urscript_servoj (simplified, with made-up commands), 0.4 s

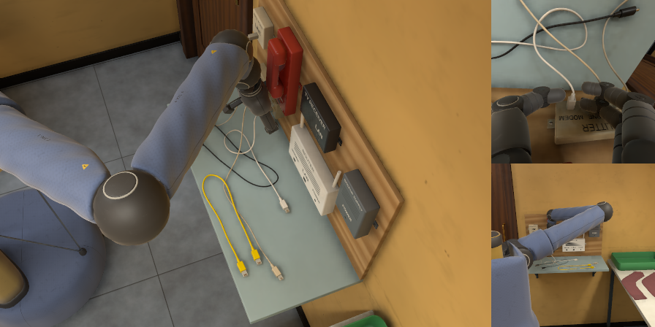R joints 6 107 -9 117 -62 6 53, 612 -640 70, 33 4 -94, 38 91 16, 23, tips 0 -24 159, 15 22 160, -15 21 160. Torso joints 566. Base. Camera -102 -1177 1238, 41 34 -85, 64 -77 0
servoj([0.1098, 1.8623, -0.1514, 2.0465, -1.0892, 0.1099, 0.9295])
rq_move(216)
set_thumb([0.000, -0.024, 0.159])
set_index([0.015, 0.022, 0.160])
set_middle([-0.015, 0.021, 0.160])
set_torso([0.566])
set_base([0.000, 0.000, 0.0000])

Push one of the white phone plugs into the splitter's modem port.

servoj([0.0907, 1.8759, -0.1269, 2.0425, -1.1068, 0.1402, 0.9309])
rq_move(189)
set_thumb([0.000, -0.034, 0.160])
set_index([0.015, 0.034, 0.162])
set_middle([-0.015, 0.033, 0.163])
set_base([0.000, 0.000, 0.0002])
